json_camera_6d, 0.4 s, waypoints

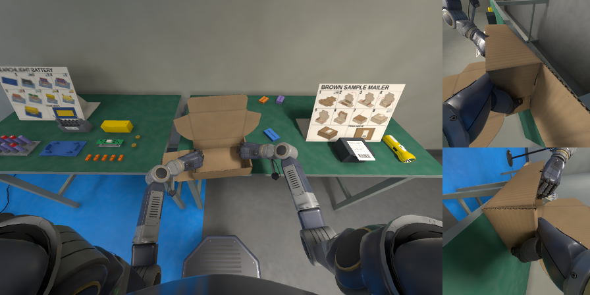R 122 26 762, -5 -7 100, -100 6 -4, 6, tips 12 37 124, 21 58 125, 4 58 125, -13 58 122, -28 58 109. L -125 46 732, -6 -31 95, -100 5 -4, 0, tips 16 -40 124, 21 -51 125, 6 -51 124, -12 -50 121, -27 -48 108. Base. Head 0 53. Camera 647, 0 -61 -79
{"right": {"position": [0.122, 0.026, 0.762], "rotation": [0.061, 0.996, 0.072, -0.997, 0.064, -0.044], "gripper": 0.006, "thumb": [0.012, 0.037, 0.124], "index": [0.021, 0.058, 0.125], "middle": [0.004, 0.058, 0.125], "ring": [-0.013, 0.058, 0.122], "little": [-0.028, 0.058, 0.109]}, "left": {"position": [-0.125, 0.046, 0.732], "rotation": [0.039, 0.950, 0.310, -0.998, 0.055, -0.041], "gripper": 0.000, "thumb": [0.016, -0.040, 0.124], "index": [0.021, -0.051, 0.125], "middle": [0.006, -0.051, 0.124], "ring": [-0.012, -0.050, 0.121], "little": [-0.027, -0.048, 0.108]}, "base": [0.000, 0.000, 0.000], "head": [-0.002, 0.918]}

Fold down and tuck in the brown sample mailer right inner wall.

{"right": {"position": [0.123, 0.018, 0.759], "rotation": [0.045, 0.993, 0.110, -0.992, 0.057, -0.116], "gripper": 0.000, "thumb": [0.016, 0.047, 0.121], "index": [0.021, 0.056, 0.124], "middle": [0.004, 0.054, 0.124], "ring": [-0.013, 0.057, 0.121], "little": [-0.027, 0.057, 0.108]}, "left": {"position": [-0.124, 0.050, 0.739], "rotation": [0.034, 0.952, 0.304, -0.998, 0.048, -0.038], "gripper": 0.000, "thumb": [0.023, -0.073, 0.107], "index": [0.019, -0.025, 0.111], "middle": [0.005, -0.041, 0.119], "ring": [-0.012, -0.048, 0.120], "little": [-0.027, -0.048, 0.108]}, "base": [0.000, 0.000, 0.000], "head": [-0.004, 0.918]}
